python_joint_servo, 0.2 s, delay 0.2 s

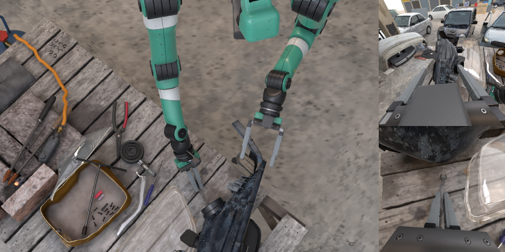R joints -12 -1 47 58 -13 109, 310 -84 795, 56 32 -76, 50 -87 0, 8. L joints -29 -32 127 -23 -32 25, 304 88 1083, 88 -25 -41, -28 -96 0, 80. Torso joints 474. Base. Camera 819 -130 2559, -39 1 -92, 0 100 1
right.servo_j([-0.214, -0.012, 0.821, 1.009, -0.235, 1.909])
right.gripper.move(0.008)
left.servo_j([-0.504, -0.564, 2.222, -0.395, -0.556, 0.430])
left.gripper.move(0.080)
torso.move(0.474)
base.move(0.000, 0.000, 0.000)

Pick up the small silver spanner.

right.servo_j([-0.224, -0.060, 0.959, 0.740, -0.294, 2.174])
right.gripper.move(0.000)
left.servo_j([-0.503, -0.564, 2.225, -0.390, -0.556, 0.427])
